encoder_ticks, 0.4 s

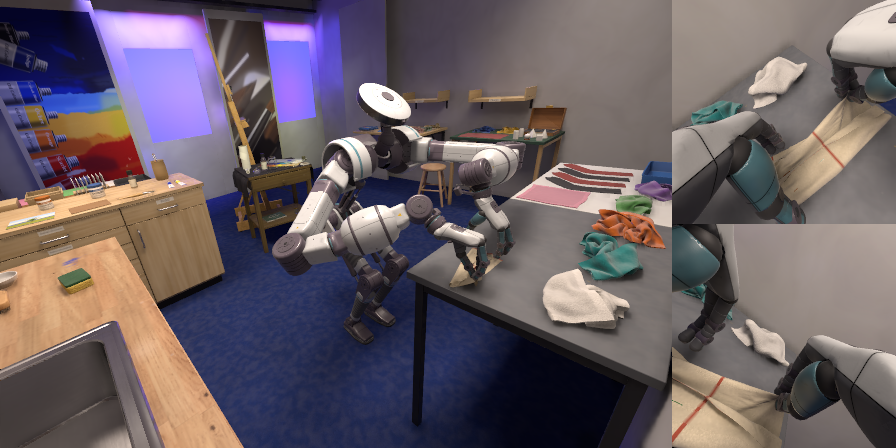R joints 73 59 -34 126 34 -67 43, 755 -269 865, 36 1 -93, 92 14 35, 0, tips 21 46 154, 30 62 155, 6 59 154. L joints 124 22 -85 107 66 -94 86, 687 -94 862, -24 0 -97, -97 -5 24, 99, tips 21 2 153, 30 -118 155, 6 -118 154. Torso joints 279. Base. Camera 1107 -1068 1407, -72 57 -41, 65 76 -8
2880,2720,1666,3476,2430,1283,2534,0,21,46,154,30,62,155,6,59,154,3457,2297,1083,3269,2801,976,3029,99,21,2,153,30,-118,155,6,-118,154,279,0,0,2048

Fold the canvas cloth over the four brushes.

2880,2720,1666,3477,2430,1283,2534,0,24,68,147,29,49,150,6,55,152,3434,2298,1070,3274,2775,987,3037,99,22,2,154,30,-118,155,6,-118,155,279,0,0,2048
